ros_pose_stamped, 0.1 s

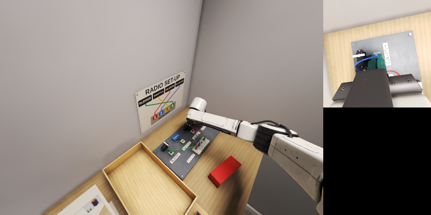R 747 -493 54, 1 -48 -88, -100 -3 0, 7. Base. Head -45 38. Camera 504 134 654, 56 -55 -61, -70 -71 0
pose: {position: {x: 0.7466, y: -0.4930, z: 0.0536}, orientation: {x: 0.694, y: -0.676, z: 0.178, w: 0.172}}
gripper: {position: 0.0069}
base: {forward: 0.0000, left: 0.0000, turn_left: 0.000}
head: {pan: -0.778, tilt: 0.661}

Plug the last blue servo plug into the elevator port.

pose: {position: {x: 0.7439, y: -0.4917, z: 0.0513}, orientation: {x: 0.693, y: -0.677, z: 0.176, w: 0.173}}
gripper: {position: 0.0000}
base: {forward: 0.0001, left: -0.0001, turn_left: 0.000}
head: {pan: -0.776, tilt: 0.662}
